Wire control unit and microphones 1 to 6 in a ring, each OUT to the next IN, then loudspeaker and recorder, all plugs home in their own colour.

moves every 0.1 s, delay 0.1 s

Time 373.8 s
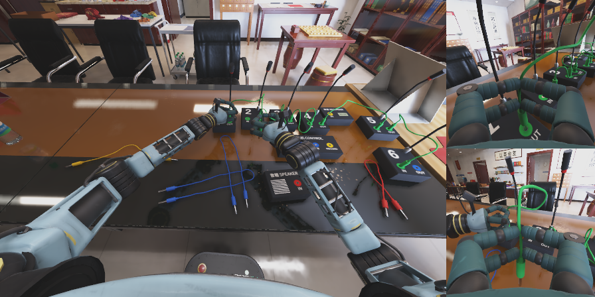C550 R538592364461510592592500539000t519492610i519508610m481509609r481492609e592611249 L515601397568503573572513432000t519506609i519493609m481492610r481507609e431589296 E504550

L501518498i500506496m500507495
L501518499t500496497i500507495m500508494r500492495
L500518499t500495496i500508494m500509493r500491493
L499518500i500509493m500511492r500490493
L499515500t500494495i500510492m500512491r500489491
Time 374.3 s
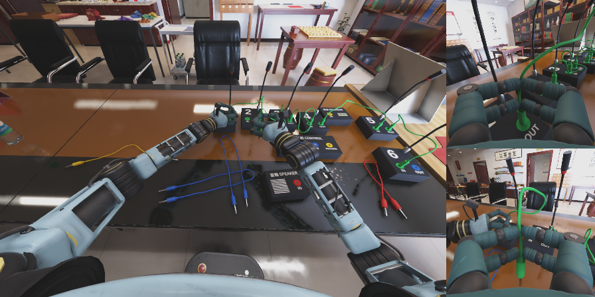C550 R538592365461510592592500539000t519492610i519508610m481509609r481492609e592611250 L516606398568503573572513432000t519506608i519494609m481492610r481507609e433591297 E504550

L499511500t500493495i500511492m500513490r500488491
hold
L499510500
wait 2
L499512500
L499513500
hold
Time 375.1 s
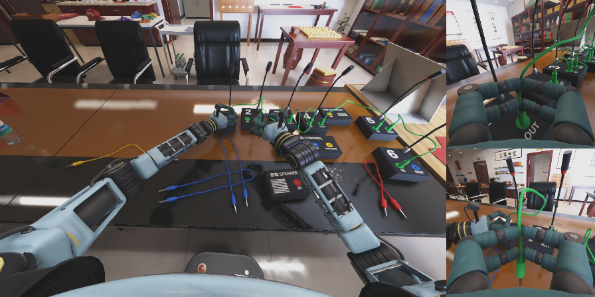C550 R538592365461510592592500539000t519492610i519508610m481509609r481492609e592611251 L516607398568503573572513432000t519505608i519494608m481492610r481507609e434591298 E504550

R500501501
L499507500
L499501500t500494495
L499500500t500498497i500505495m500507493r500494494
Lt500507500i500494499m500497498r500504498
Lt500514501i500487501m500489500r500512500
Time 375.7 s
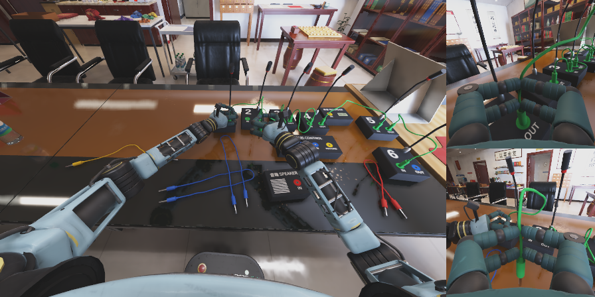C550 R538592365461510592592500539000t519492610i519508610m481509609r481492609e592611250 L516607398568504573572513432000t519506608i519494608m481492609r481507609e434590297 E504550

Lt500514501i500486501m500488500r500513500
Li500489501m500489501r500512501
Lt500503500i500495500m500495500r500505500
hold
hold
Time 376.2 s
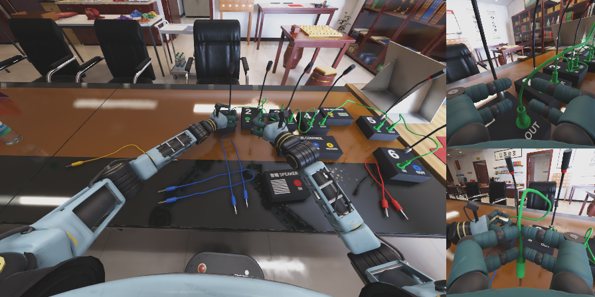C550 R538592364461511592592501539000t519492610i519508610m481509609r481492609e592610249 L516607397568503573572513432024t519521609i519480609m481480609r481521609e433591296 E504550

hold
L492497490
L483494481
L472491468500500499500
Re503497502 L466490462
R499499499e510492504 L472492469500501499500
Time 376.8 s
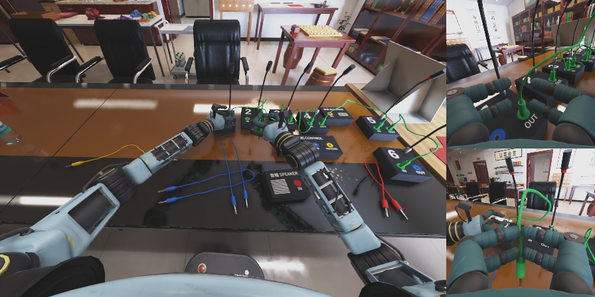C550 R538592364461510592592501539000t519492610i519508610m481509609r481492609e592610249 L511606393568504573573513432024t519520609i519480609m481479609r481521609e427594292 E504550

Re518487507 L484494480500501499500
Re522483509 L494497491
R500500504501503500500e509491509 L489497486499500499500
R498500510502509500500e485506508 L474495471498500498500
R495500517503516500500 L458493456497500496500
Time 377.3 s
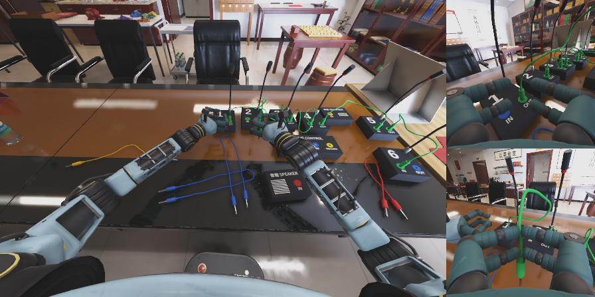C550 R538592365462510592592500538000t519492610i519508610m481509609r481492609e597607251 L504604385568503573572511432024t519520609i519480609m481479609r481520609e417597285 E504550

R492499525504523501500 L450492447496500495500
R491500533505529501500t500506496i500492494m500492495r500507495 L447490444496500495500
R492502540505533500500t500506495i500491493m500491494r500508494e387516514 L448490444496500497500
R495505546504532500500t500507495i500490492m500490493r500509493e397499523 L448488445495499498500
R497507551503528499500t500508494i500489491m500489492r500510492e420483533 L448486446494498500500
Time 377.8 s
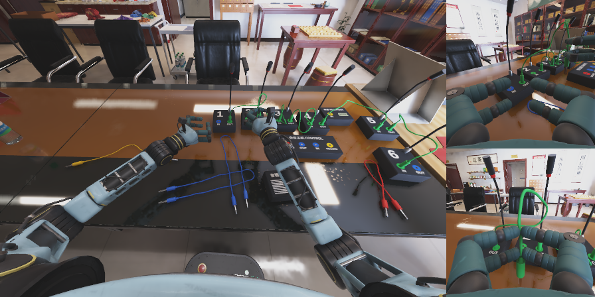C550 R537592376491504599600500509000t519492610i519508610m481509609r481492609e571615255 L485601366568504574574504432024t519520609i519480609m481479609r481520609e399597267 E504550

R500507550503520499500i500488491m500488491r500511491e453475540 L450485449494497502500
R504507545i500487490r500512491e478474539 L454484453494496503500
R506506535e493479531 L462485460494496504500
R507504525500502500500e498484522 L469487468495497504500e478459466
R505503515t500509494e500490514 L478489476496498504500
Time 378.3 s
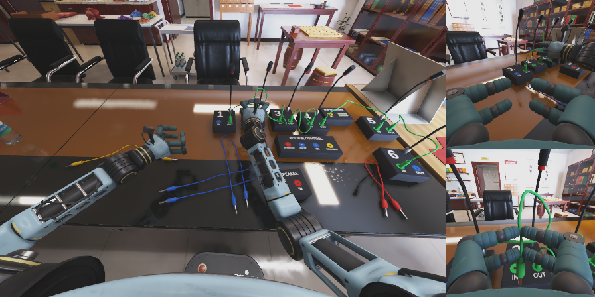C550 R538595395517500599599499483000t519492609i519507609m481508609r481492609e552608269 L465596348564512576577499436024t519520609i519480609m481479609r481520609e383584245 E504550

R503501507 L485492483
Rt500508494i500489491m500489492r500510492 L492495490499499502500
Rt500505496i500492495m500493495r500507495 L496497494
Rt500504497i500493496m500494496r500506496
hold
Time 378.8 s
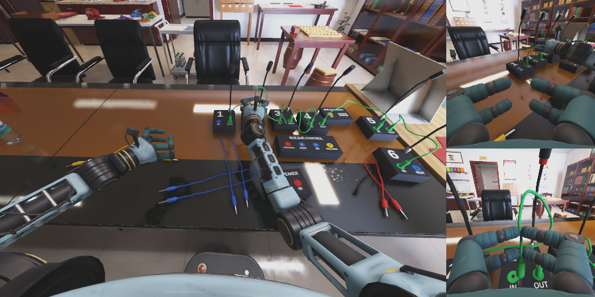C550 R539595399517501598598499483000t519492609i519507610m481509609r481492609e552606272 L458593341562517577578500438024t519520609i519480609m481479609r481520609e378574238 E504550

Rt500505497
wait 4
R502499499
L501499499
hold
hold
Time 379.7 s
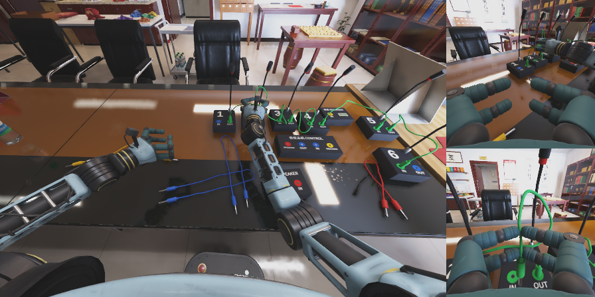C550 R539595399517501598598499483000t519492610i519508610m481509609r481492609e552606272 L458593341561517577578500438024t519520609i519480609m481479609r481520609e378574238 E504550

R501499500
R497500504
R493501509
R491503511
R492504510
R496505508
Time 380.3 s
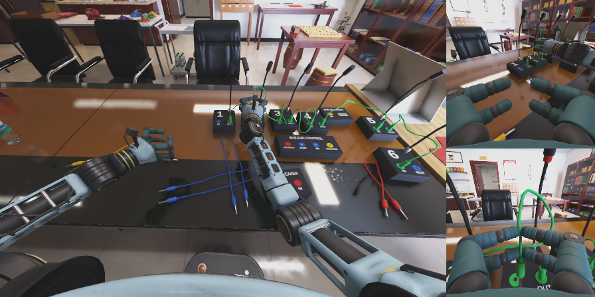C550 R538596402517501598598499483000t519492610i519508610m481509609r481492609e551604274 L458593341561517577578500438024t519520609i519480609m481479609r481520609e378575238 E504550

R499505505
R500506504
R500506503
R500505503
R501505502
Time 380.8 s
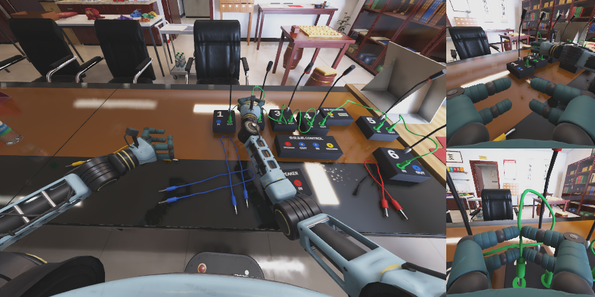C550 R536598404517501598598499483000t519492610i519508610m481509609r481492609e550601277 L458593341561517577578500438024t519520609i519480609m481479609r481520609e379575238 E504550

R501505501
R501506499
hold
hold
hold
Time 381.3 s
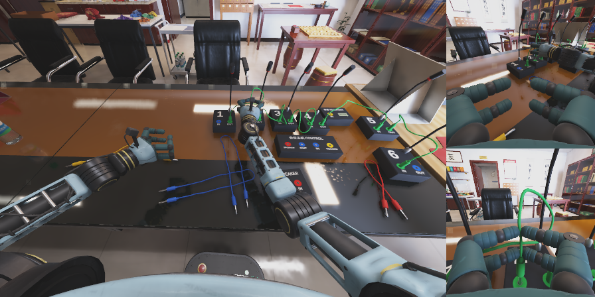C550 R536601405517501598598499483000t519492610i519508610m481509609r481492609e550601278 L458593341561517577578500438024t519520609i519480609m481479609r481520609e379575238 E504550

hold
hold
R501505498
R501509498
R501510499e492499499
R501509499e484498497
